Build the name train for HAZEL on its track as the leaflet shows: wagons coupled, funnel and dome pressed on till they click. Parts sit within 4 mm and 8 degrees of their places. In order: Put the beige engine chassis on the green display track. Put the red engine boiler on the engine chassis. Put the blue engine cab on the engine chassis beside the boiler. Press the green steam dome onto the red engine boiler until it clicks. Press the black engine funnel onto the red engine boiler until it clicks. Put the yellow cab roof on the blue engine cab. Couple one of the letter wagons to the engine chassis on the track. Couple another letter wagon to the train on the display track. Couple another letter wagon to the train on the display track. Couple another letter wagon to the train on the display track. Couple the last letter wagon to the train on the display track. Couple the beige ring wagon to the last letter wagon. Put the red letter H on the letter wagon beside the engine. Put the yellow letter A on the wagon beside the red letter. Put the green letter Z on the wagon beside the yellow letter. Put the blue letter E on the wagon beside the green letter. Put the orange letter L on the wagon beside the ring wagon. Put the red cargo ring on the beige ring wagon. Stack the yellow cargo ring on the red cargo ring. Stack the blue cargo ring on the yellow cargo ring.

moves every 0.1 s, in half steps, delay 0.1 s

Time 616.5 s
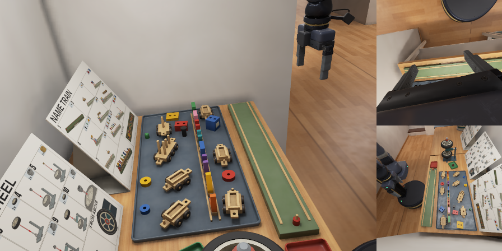C532 R580598466501600499524499403110e634512407

hold
R492502489
R479506470
R463510450
R446514430
R441518418
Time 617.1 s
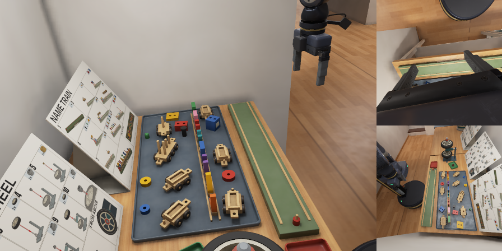C532 R573601456501600499524499403110e632512404

R438518412
R435518412
R435518412
R435518412
R437518414499500501500
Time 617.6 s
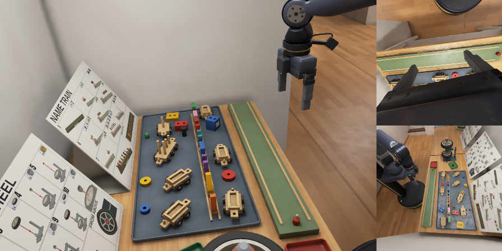C532 R555606432501600500524500403110e624513398

R437518414
R435518415
R435520412
R437518414
R437518414
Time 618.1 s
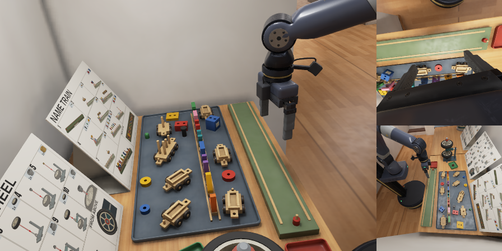C532 R538611409501600500524500403110e613518392

R438518415
R441518418
R442516422
R453512437
R468508455499500501500
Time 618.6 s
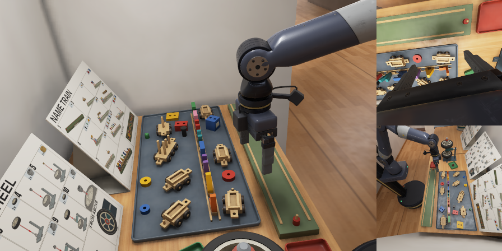C532 R522616388501600500524500403110e600526384

R482504476
R495500491
hold
hold
R501500501
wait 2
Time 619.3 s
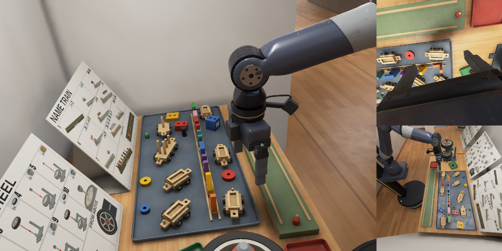C532 R519616385501600499524499403110e598527383

R503498503
hold
hold
hold
B503498499
B509492495
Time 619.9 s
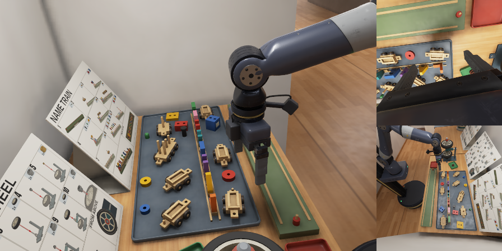C532 R519616386500600499523499403110e598527383

B518483491
B527475486
B535468483
B541462479
B545458477
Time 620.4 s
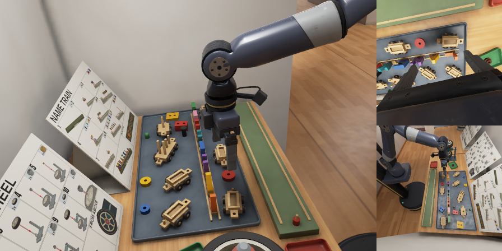C532 R501616404500600500518499402110e580527397

B547457476
B548456476
B545458477
B542461478
B537466481
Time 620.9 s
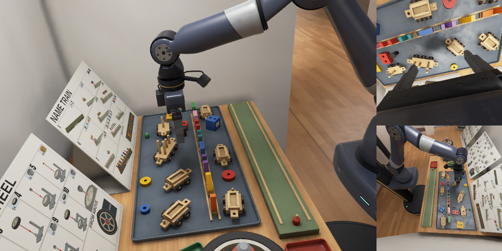C532 R474617436501600499510499400110e552527422

B532471484
B523479488
B514488493
hold
hold
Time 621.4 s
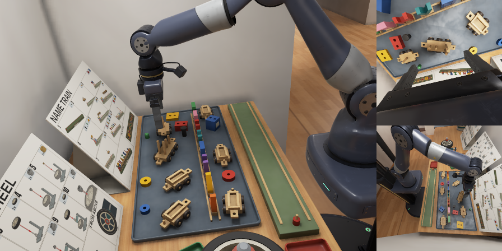C532 R464616450501600499506499400110e541527434

hold
hold
R501502504500486500460
R506506506500472500460
R507512507500456500460
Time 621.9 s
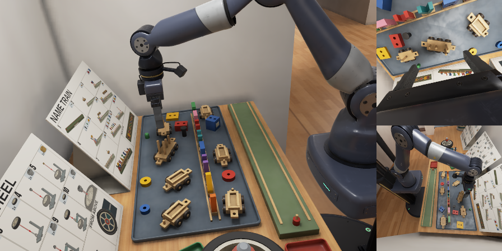C532 R464617450501600499516499401099e541527434

R505518509501440501500
R504522507501434501500
R504522507500434500500
R506522506500434500500
R506522506501436501500
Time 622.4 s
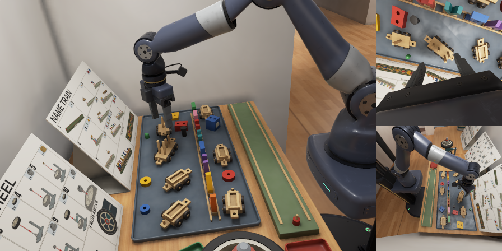C532 R465623452500600499568499427068e540529435

R504520507501436501500
R504518507500442500500
R504516504500456500500
R503514503501472501500
R503508503501486501500
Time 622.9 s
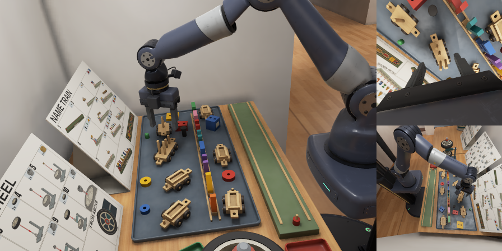C532 R466628454500600500594500465068e539530436

R501502501500496500500
R503498500
hold
hold
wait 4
R501514499
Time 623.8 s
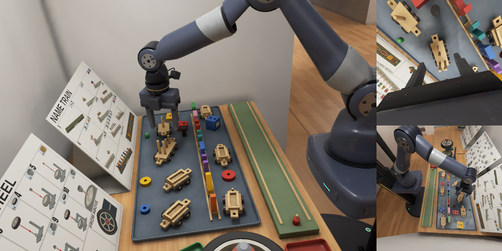C532 R466629454500600500594500467068e539530436

R500532500
R500552500
R501562501
R503566500
R501558501
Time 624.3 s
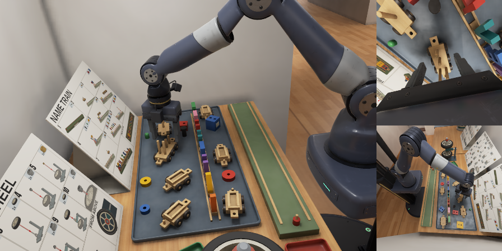C532 R466644454500600500594500467068e533535437

R501546501
R503530500500502500475
R501514499
hold
hold
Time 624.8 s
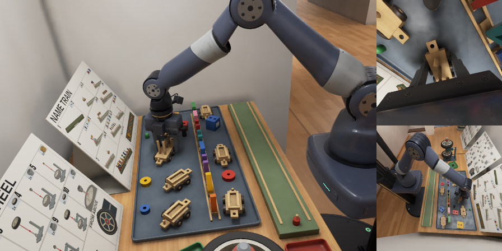C532 R466650454500600500594500466053e530539438

R503494500
R503474500
R506452497500502500500
R520430483500518500500
R539422468500536500500
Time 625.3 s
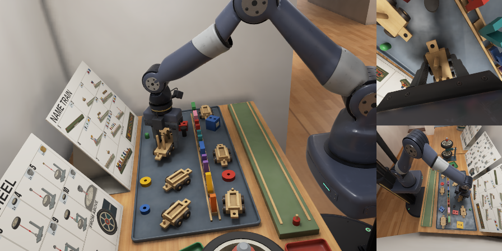C532 R468639451500600500591500458053e535533436

R553434454499552501500
R562456443499564501500
R566472442500568500500
R569480439499568499500
R569486439497568500500
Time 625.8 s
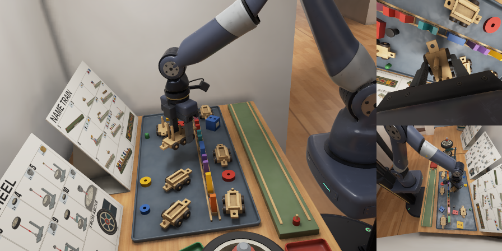C532 R484630438499600500556501417053e551519428

R571490438499568499500
R568494438499568499500
R569496436497570500500
R569498439497568500500
R571500438499570499500
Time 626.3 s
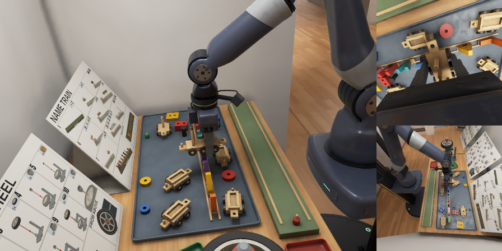C532 R502628421499600500496500400053e565512421

R569504436499570499500
R568506435499568501500
R569508436499570501500
R568508438497570500500
R565510438497568500500
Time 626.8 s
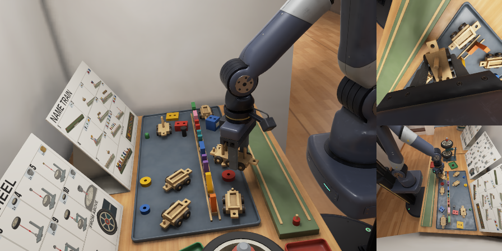C532 R522630402499600501431500428053e576508416

R565514435499568499500
R564516436499568499500
R564520436497568500500
R559526435497564500500
R554530437497556500500
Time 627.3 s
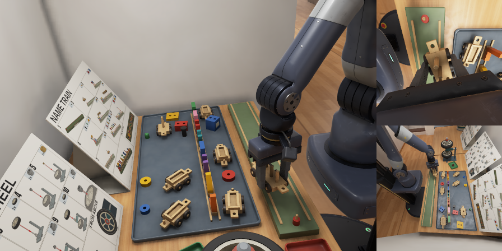C532 R538635386499600501403500475053e581508410

R539530451499536499500
R522526468499516499500
R507516485
R502504496
hold
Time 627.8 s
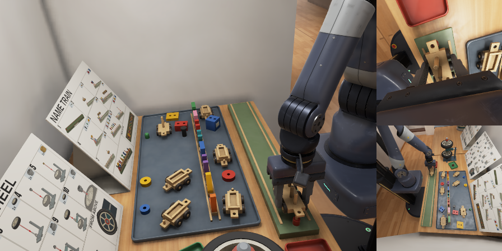C532 R543641378500600500400500492053e578509404

hold
hold
hold
R499500501
hold
R499500501
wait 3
R500500503
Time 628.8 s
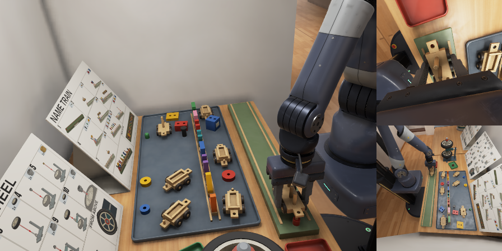C532 R543641378500600501400500492053e577509404

R500502506500502500500
R500504508
R500504511
R500506508
R501508504
R501508501
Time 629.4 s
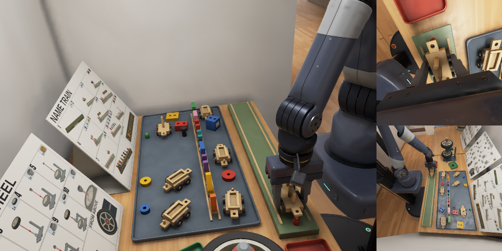C532 R543642380500600500400500493053e576510404

R501508501
R500508503
R500510503
R500510503
R500510503
